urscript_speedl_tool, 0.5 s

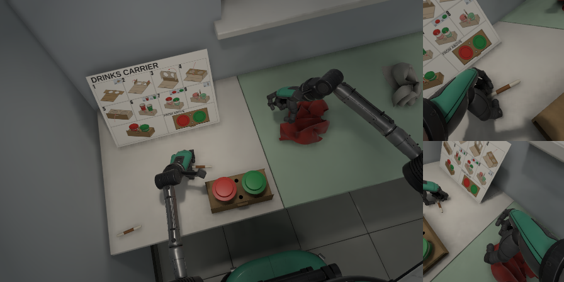R 180 862 491, -18 92 -34, -59 18 79, 31, tips 16 15 107, 16 78 108, 6 43 74, -10 40 66, -21 39 60. L -124 1040 379, 21 98 1, -1 1 -100, 17, tips 17 -23 105, 18 -66 107, 7 -44 74, -10 -42 64, -22 -40 58. Base. Camera 1035, -5 90 42, 100 5 0

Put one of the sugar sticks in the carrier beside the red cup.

speedl(in_tool([0.000, 0.000, 0.000, 0.00, 0.00, 0.00]), a=5) # right
rq_move(174) # right
set_thumb([0.000, 0.000, 0.000]) # right
set_index([0.000, 0.000, 0.000]) # right
set_middle([0.000, 0.000, 0.000]) # right
set_ring([0.000, 0.000, 0.000]) # right
set_little([0.000, 0.000, 0.000]) # right
speedl(in_tool([-0.011, 0.001, 0.003, 0.00, 0.00, 0.00]), a=5) # left
rq_move(220) # left
set_thumb([0.001, -0.007, 0.003]) # left
set_index([0.000, 0.000, 0.000]) # left
set_middle([0.000, 0.000, 0.000]) # left
set_ring([0.000, 0.002, 0.002]) # left
set_little([0.001, 0.001, 0.002]) # left
set_base([0.000, 0.000, 0.000])
